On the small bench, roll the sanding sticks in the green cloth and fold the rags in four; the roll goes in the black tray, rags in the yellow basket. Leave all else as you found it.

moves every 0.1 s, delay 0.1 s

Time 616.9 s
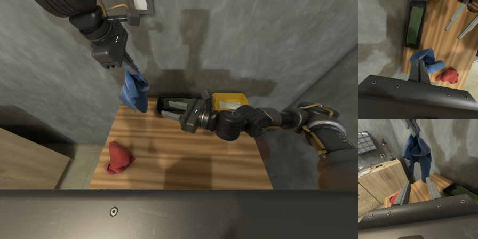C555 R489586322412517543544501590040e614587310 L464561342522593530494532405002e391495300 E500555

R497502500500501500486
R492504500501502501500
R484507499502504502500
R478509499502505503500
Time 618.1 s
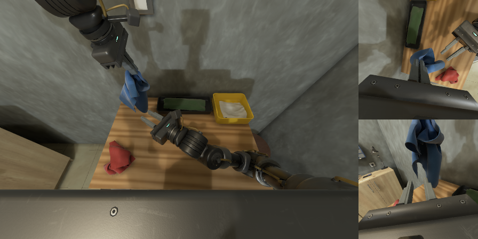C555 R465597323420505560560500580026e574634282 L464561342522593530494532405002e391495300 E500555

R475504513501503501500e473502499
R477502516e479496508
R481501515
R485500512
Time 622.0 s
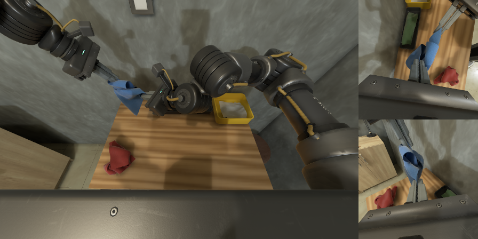C555 R470579332428547551547480586002e571551331 L444570341547586521495527404002e362517288 E500555

R516488501498497487500e508444491 L497501500500500498528
R517491501497497486500e508450489 L501502499500500499500
R518489502497497485500e508453487 L502505499499499498500
R518488502497496484500e506458486 L503509497498498495500
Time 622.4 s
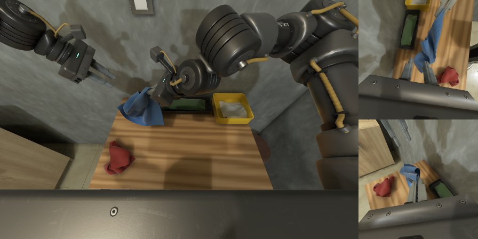C555 R476574332437562546540475588002e574527328 L441572341551584520495526404030e359520285 E500555

R518488502497496484500e505460484 L503513495497497492500
R518489501496496483500e503461483 L504516494497497490500
R519488501497496483500e500464483 L505519494496496488500
R520488501497496484500e498466482 L506519493496496488500
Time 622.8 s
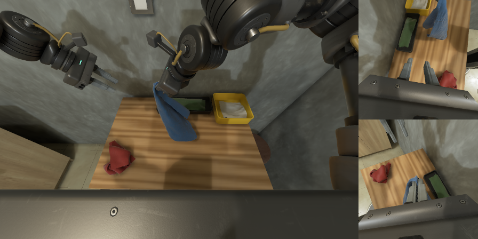C555 R484570333450577540529471591002e577511322 L443576339558579519501523403030e356526283 E500555

R520488502497497484500e496466481 L505520493496495488500
R520488502497497483500e493468481 L505520493496495488500
R520487501497496483500e491470480 L505520493496496487500
R519487501497496484500e490470478 L505519494496496487500
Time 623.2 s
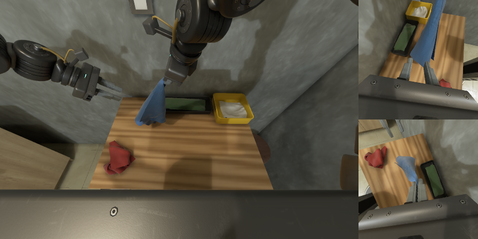C555 R493564334469589534517470594002e574495313 L445585336570569519511516402030e350538278 E500555

R518488502497497486500e489470477 L505519494496496488500
R516489502498497487500e488473478 L505519493496495488500
R514491501498498489500e488480483 L505519493496496488500
R511493501498498491500 L504518494496496489500
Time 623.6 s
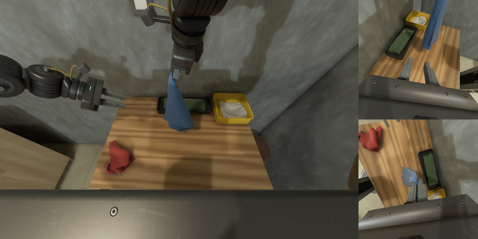C555 R499560335485594529507471596002e570485305 L447593334580557520519507402030e348546274 E500555

R508494501499498493500 L504515496497497490500
R506497501499499495500 L503511497498497493500
R504498501500499497500e496493492 L502507498499498495500
R503499500e498494494
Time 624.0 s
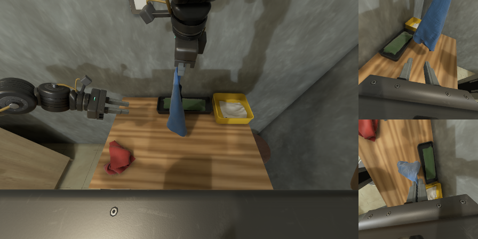C555 R502558335492596527503473596002e568483303 L449598332585548521523501403030e347550272 E500555

hold
hold
hold
hold
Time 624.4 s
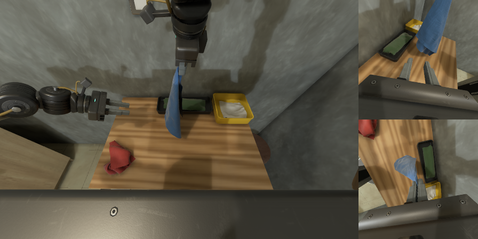C555 R503558335493596528502472596002e568481302 L449599332586547522524501403030e347550272 E500555

hold
hold
hold
hold
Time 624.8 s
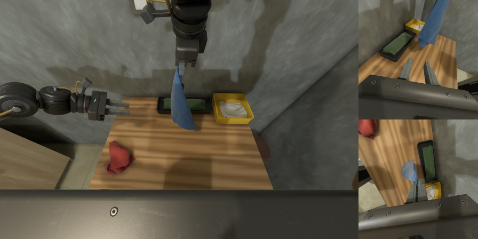C555 R503558335493596528502473596002e568481301 L449599332586547521524501403030e347550271 E500555

hold
hold
hold
hold
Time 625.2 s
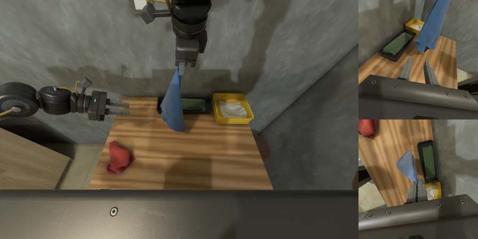C555 R503558335493596528502473596002e568481301 L449599332586547521524501403030e347550271 E500555

hold
hold
hold
hold
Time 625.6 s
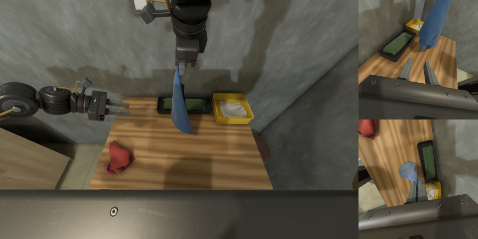C555 R503558335493596528502473596002e568481301 L449599332586547521524501403030e347550271 E500555

hold
hold
hold
hold
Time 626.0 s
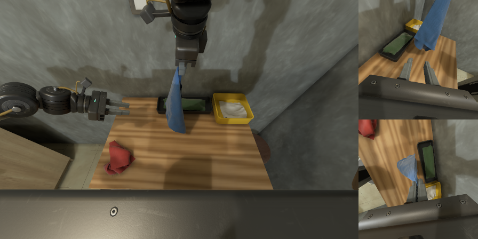C555 R503558335493596528502473596002e568481301 L449599332586547521524501403030e347550271 E500555

hold
hold
hold
hold
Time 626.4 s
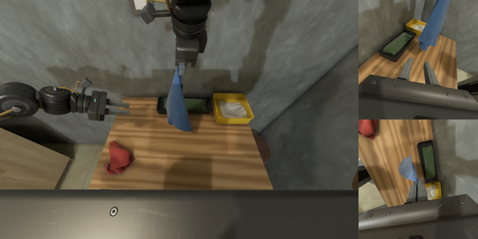C555 R503558335493596528502473596002e568481301 L449599332586547521524501403030e347550271 E500555

hold
hold
hold
hold
